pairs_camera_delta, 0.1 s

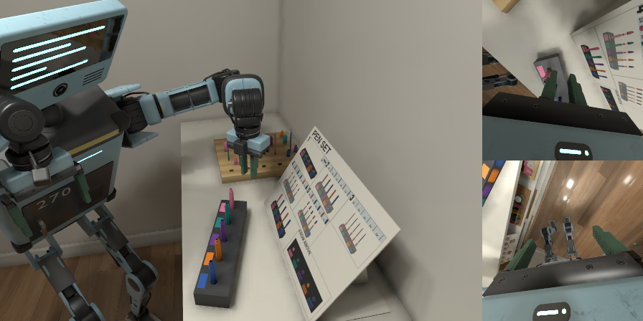R -368 104 648, 4 84 54, -62 45 -65, 110. L 22 31 914, 4 84 54, 81 29 -51, 22. Base. Camera 1489, -4 -84 -54

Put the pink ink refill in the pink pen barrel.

L: position x=+18 y=-30 z=+42 rotation rx=-0.1 ry=-0.4 rz=-0.3
